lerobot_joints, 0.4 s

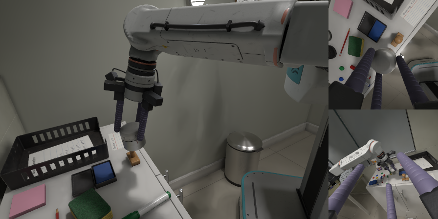R joints 151 10 50 135 -37 62 126, 454 207 349, 48 88 3, 82 -45 36, 90. L joints -46 104 -128 102 60 97 -4, 603 492 157, 26 9 -96, 3 -100 -8, 60. Torso joints 649. Camera 367 868 407, 32 -85 -42, -95 -32 -7
{"right_j1.pos": 150.7, "right_j2.pos": 9.6, "right_j3.pos": 50.2, "right_j4.pos": 134.5, "right_j5.pos": -36.9, "right_j6.pos": 62.0, "right_j7.pos": 126.0, "right_grip.pos": 78, "left_j1.pos": -46.4, "left_j2.pos": 104.1, "left_j3.pos": -128.1, "left_j4.pos": 102.5, "left_j5.pos": 60.3, "left_j6.pos": 96.7, "left_j7.pos": -4.3, "left_grip.pos": 52, "t1.pos": 649.2}

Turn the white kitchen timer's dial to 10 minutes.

{"right_j1.pos": 135.1, "right_j2.pos": 0.7, "right_j3.pos": 48.0, "right_j4.pos": 124.5, "right_j5.pos": -56.8, "right_j6.pos": 84.1, "right_j7.pos": 114.2, "right_grip.pos": 78, "left_j1.pos": -43.8, "left_j2.pos": 109.1, "left_j3.pos": -123.4, "left_j4.pos": 92.8, "left_j5.pos": 73.8, "left_j6.pos": 109.0, "left_j7.pos": -8.2, "left_grip.pos": 43, "t1.pos": 649.8}
